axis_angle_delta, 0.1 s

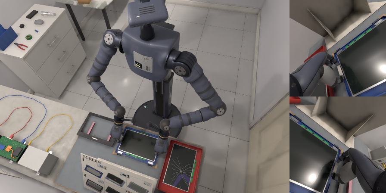R 464 -19 41, 0 0 -100, 99 17 0, 22, tips 15 20 124, 14 70 125, 6 45 63, -10 43 56, -22 42 51. L 411 248 41, 0 0 -100, -98 -18 1, 21, tips 16 -22 124, 15 -71 125, 6 -45 62, -10 -43 56, -22 -42 51. Base. Camera 705 428 1283, -42 -32 -85, -50 86 -8

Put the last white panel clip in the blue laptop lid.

right position: 0.0 0.0 0.0; gripper: 0.7; thumb: 0.1 1.8 -0.4; index: 0.3 -1.8 -0.5; middle: 0.0 -0.1 0.1; ring: 0.0 0.0 0.0; little: 0.1 -0.1 0.0
left position: 0.0 0.2 -0.1; rotation: 0.28 -0.34 0.90 1.1; gripper: 0.6; thumb: 0.1 -1.9 -0.5; index: 0.2 1.8 -0.5; middle: 0.0 0.0 0.0; ring: 0.0 0.0 0.0; little: 0.0 0.0 0.0
base: 0.0 0.0 0.0
